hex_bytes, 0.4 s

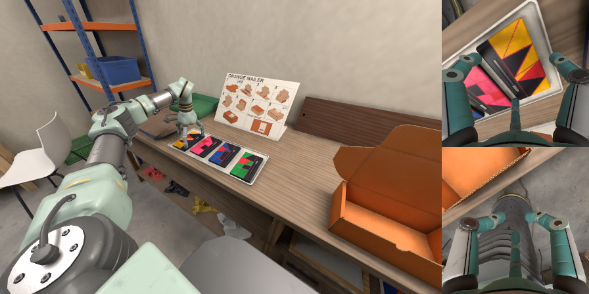R 386 311 34, 0 100 -1, -9 -1 -100, 40, tips 0 -28 146, 24 14 146, -24 14 146. L -160 414 623, -4 100 3, -84 -4 55, 123, tips 0 70 147, 60 -35 147, -60 -35 147. Base. Head 35 37. Camera 452, 0 61 79, 100 0 0

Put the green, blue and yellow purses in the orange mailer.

800800800800800800B828008008008008008008008008008017D48D48288097FF22D800800800800800800800800800800800800800800
